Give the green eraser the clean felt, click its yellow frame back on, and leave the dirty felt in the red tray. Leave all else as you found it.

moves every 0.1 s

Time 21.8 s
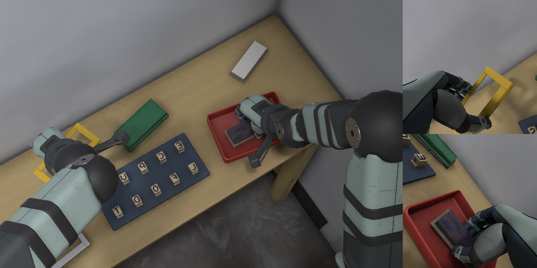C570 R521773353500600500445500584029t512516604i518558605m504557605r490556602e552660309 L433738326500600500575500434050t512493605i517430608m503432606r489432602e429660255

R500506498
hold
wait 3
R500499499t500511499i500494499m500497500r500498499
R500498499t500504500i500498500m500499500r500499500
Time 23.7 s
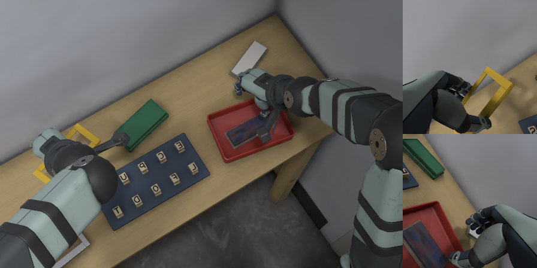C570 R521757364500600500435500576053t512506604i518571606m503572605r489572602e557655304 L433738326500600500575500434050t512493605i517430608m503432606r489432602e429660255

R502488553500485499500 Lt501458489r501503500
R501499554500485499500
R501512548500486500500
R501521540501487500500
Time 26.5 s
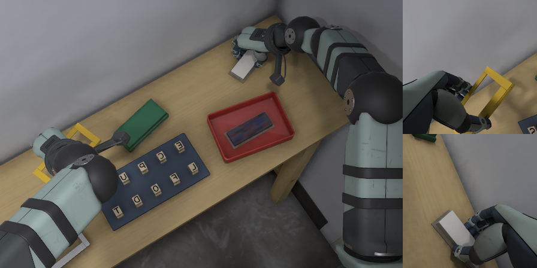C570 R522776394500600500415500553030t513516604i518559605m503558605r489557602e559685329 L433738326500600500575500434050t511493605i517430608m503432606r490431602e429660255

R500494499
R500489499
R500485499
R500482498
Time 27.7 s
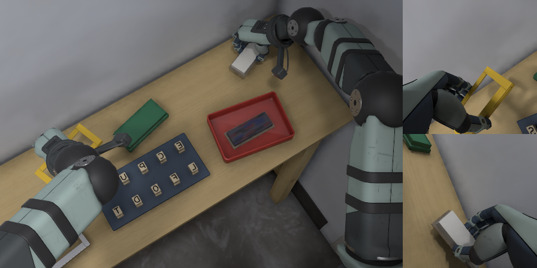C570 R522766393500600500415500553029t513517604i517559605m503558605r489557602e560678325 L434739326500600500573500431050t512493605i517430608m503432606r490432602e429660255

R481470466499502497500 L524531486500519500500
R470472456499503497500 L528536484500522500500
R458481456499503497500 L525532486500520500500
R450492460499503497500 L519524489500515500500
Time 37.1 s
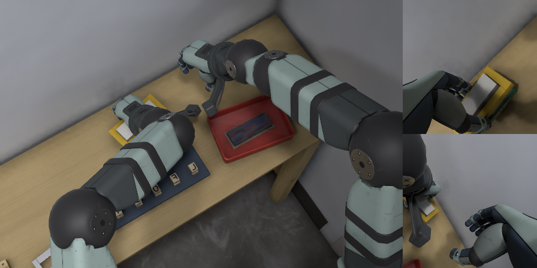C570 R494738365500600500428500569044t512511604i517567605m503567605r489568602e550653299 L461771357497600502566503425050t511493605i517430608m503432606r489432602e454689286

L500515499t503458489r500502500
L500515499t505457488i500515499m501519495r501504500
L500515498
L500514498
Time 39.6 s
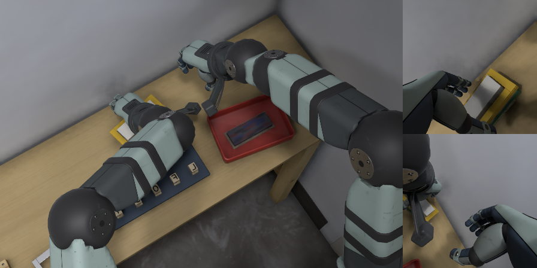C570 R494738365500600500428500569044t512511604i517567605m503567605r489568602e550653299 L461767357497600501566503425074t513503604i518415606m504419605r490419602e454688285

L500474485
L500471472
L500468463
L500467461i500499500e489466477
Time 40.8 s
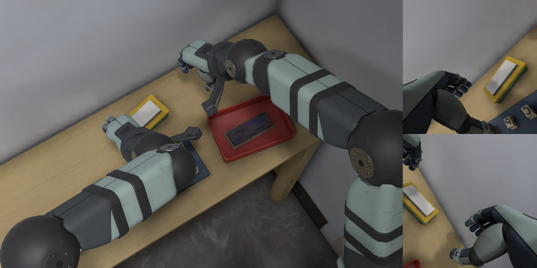C570 R494738365500600500428500569044t512511604i517567605m503567605r489568602e550653300 L461748336497600501566503425072t512503604i517417605m504419605r490419602e447667271

Li500502500
hold
hold
hold
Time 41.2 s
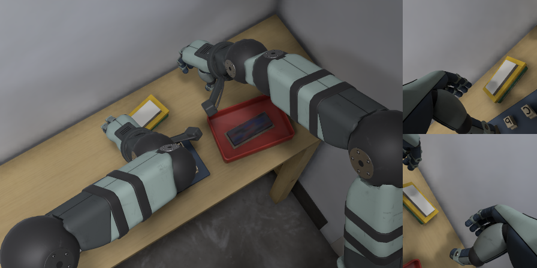C570 R494738365500600500428500569044t512511604i517567605m503567605r489568602e550653300 L461748336497600501566503425071t512503604i517419605m504419605r490419602e447667271

hold
hold
hold
hold
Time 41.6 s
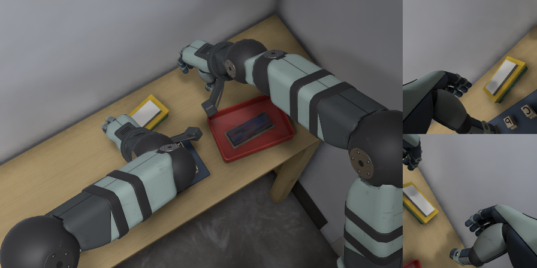C570 R494738365500600500428500569044t512511604i517567605m503567605r489568602e550653300 L461748336497600501566503425071t512503604i517419605m504419605r490419602e447667271

done
